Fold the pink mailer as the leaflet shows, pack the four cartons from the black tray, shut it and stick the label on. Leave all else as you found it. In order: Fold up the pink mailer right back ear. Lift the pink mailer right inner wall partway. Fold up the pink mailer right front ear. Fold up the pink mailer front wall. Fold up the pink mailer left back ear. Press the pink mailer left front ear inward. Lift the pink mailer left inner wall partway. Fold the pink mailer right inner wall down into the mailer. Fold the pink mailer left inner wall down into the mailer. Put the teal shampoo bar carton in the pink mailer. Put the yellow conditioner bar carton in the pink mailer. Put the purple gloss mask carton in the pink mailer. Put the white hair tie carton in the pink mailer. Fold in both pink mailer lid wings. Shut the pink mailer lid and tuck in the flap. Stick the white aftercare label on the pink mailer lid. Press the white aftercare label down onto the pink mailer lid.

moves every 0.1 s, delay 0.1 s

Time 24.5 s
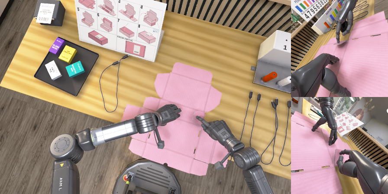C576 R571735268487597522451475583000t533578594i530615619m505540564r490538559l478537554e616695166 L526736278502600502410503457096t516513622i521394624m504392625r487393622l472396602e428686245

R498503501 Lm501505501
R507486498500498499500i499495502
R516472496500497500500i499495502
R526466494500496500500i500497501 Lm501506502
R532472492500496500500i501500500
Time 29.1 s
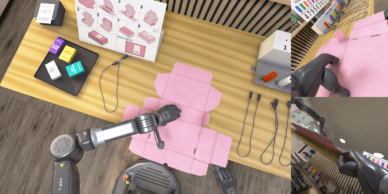C576 R586755223473547584486412545000t533578594i529610621m505540564r490538559l478537554e572723111 L526736278502600502410503457096t515510623i521394624m504396625r487393622l472396602e428686245

R495461508e508492487 Lm500496501
R489461508e506493488
R483463509e504495490 Lm499495500
R478466510i500503499e502496492
R472472511e500498495 Lm499495499
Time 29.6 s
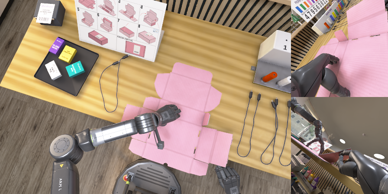C576 R581737227474547584486412545000t533578594i528608622m505540564r490538559l478537554e576720107 L526736278503600502410503457096t515510623i521394624m504395626r487393622l472396602e428686245

R468475512i501504498e499499498
R464482512e496502501 Lt504498501m500496499
R464488512e493504504
R473493510e493504504
R488497505e497502502 Lt504498500
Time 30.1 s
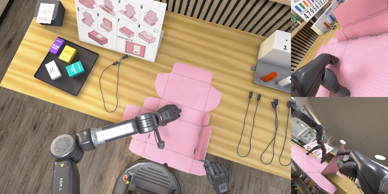C576 R566728232473547584486412545000t533578594i528611621m505540564r490538559l478537554e575720106 L526736278502600502409502458096t515510623i521394624m504392625r487393622l472396602e428686246

R508503495e500498496 Lm500499500
R523508485e501495489
R530510475e499491482 Lt504499500m499500501
R528508469e497489478
R522507464i501499501e494486474
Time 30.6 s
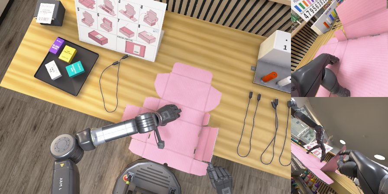C576 R572730226473547584486412545000t533578594i529612620m505540564r490538559l478537554e574719103 L526736278502600502409502458096t515510623i521394624m504392625r487393622l472396602e428686246

R517506463e492486474 Lm499501501
R514515470499497499500i500499501e498489483
R511526480498493499500i499499500e508496497
R508536491497491499500e514502509 Lm500502501
R504540498496491499500e514506515
